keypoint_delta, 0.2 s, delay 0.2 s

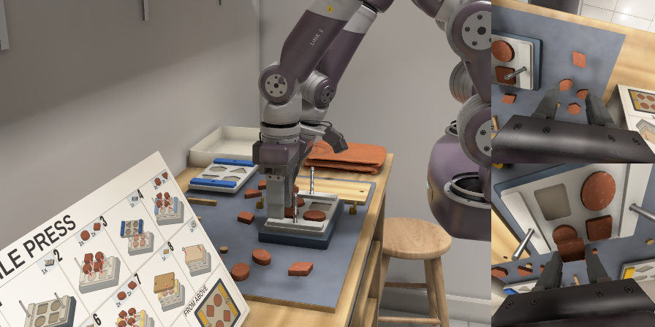R 79 458 1246, -27 96 9, -34 -1 -94, 41. L 56 415 1020, 0 100 1, -30 1 -96, 47. Base. Camera 548, 0 31 95, 100 1 0

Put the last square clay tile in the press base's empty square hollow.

R567510490497501494504501501 L500501500500499500500499500 B500500500
